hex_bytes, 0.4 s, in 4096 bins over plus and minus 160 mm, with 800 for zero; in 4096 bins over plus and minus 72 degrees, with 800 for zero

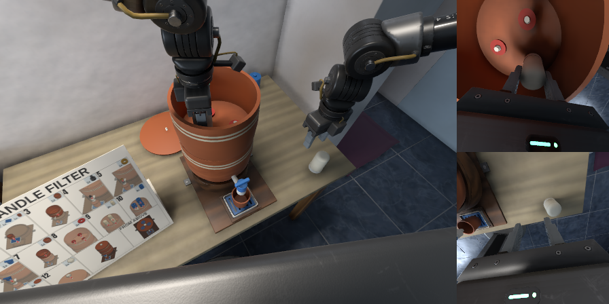R 254 524 378, 0 100 0, 89 0 46, 45. L -62 398 347, 0 100 0, 12 0 -99, 44. Base. Head -7 57. Camera 716, 0 84 54, 100 0 0

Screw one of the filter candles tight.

80080080080080080096D8027FF7FE7FD7FECFCA6D800800800800800
